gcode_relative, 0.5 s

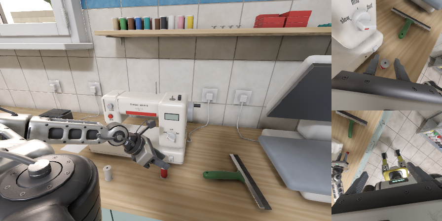R 277 34 463, 0 0 -100, 0 -100 0, 110. L 325 437 76, 68 -19 -71, -26 -96 0, 42. Camera 91 76 468, 51 76 -41, 83 -56 0

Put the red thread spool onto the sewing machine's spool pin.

T2 G91 G1 X12.5 Y-1.7 Z-44.7
